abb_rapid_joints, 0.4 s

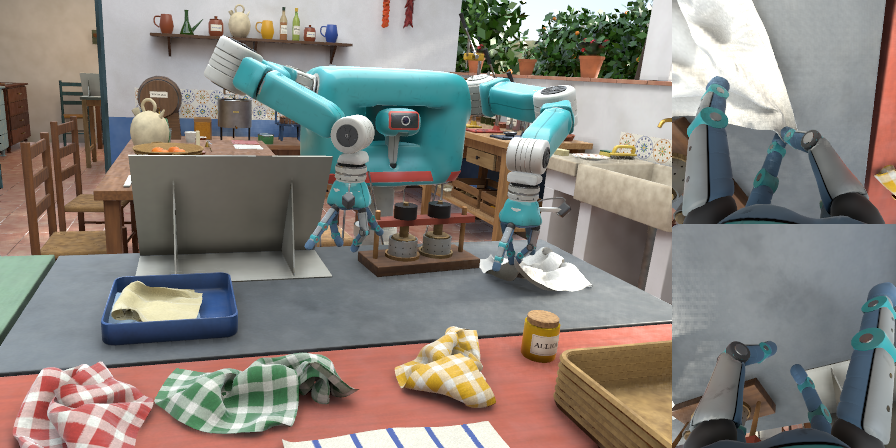R joints 91 60 -100 97 -80 67 29, 481 -265 120, -1 0 -100, -92 -40 1, 26, tips 0 -20 123, 96 0 109, 0 20 123, -92 0 112. L joints 89 24 -92 61 -81 73 81, 547 82 87, 0 1 -100, 88 47 0, 0, tips 0 3 123, 77 0 122, 0 -3 127, -78 0 121. Torso joints 475. Base. Camera 1489 -644 452, -91 32 -26, 32 95 4
T_ROB_R: MoveAbsJ [91.3,59.5,-100.1,97.2,-80.1,66.6,28.7], vmax, fine, tool0;
T_ROB_R: g_MoveTo 26.1;
T_ROB_R: Set_thumb [0.0,-19.7,123.5];
T_ROB_R: Set_index [96.2,0.0,108.6];
T_ROB_R: Set_middle [0.0,19.7,123.3];
T_ROB_R: Set_ring [-92.1,0.0,112.1];
T_ROB_L: MoveAbsJ [88.6,23.5,-91.8,61.0,-81.1,73.5,81.1], vmax, fine, tool0;
T_ROB_L: g_MoveTo 0.0;
T_ROB_L: Set_thumb [0.0,3.4,123.3];
T_ROB_L: Set_index [77.0,0.0,121.5];
T_ROB_L: Set_middle [0.0,-3.3,126.8];
T_ROB_L: Set_ring [-78.3,0.0,121.1];
Set_torso [475.4];
Set_base [0.0,0.0,0.0];

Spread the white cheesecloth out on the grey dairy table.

T_ROB_R: Set_thumb [0.0,-19.8,123.5];
T_ROB_R: Set_index [96.4,0.0,108.4];
T_ROB_R: Set_middle [0.0,19.7,123.2];
T_ROB_R: Set_ring [-96.0,0.0,108.2];
T_ROB_L: MoveAbsJ [88.7,14.2,-91.8,56.3,-82.2,73.1,77.2], vmax, fine, tool0;
T_ROB_L: Set_thumb [0.0,-27.0,96.7];
T_ROB_L: Set_index [76.7,0.0,121.7];
T_ROB_L: Set_middle [0.0,44.3,79.5];
T_ROB_L: Set_ring [-78.2,0.0,121.2];
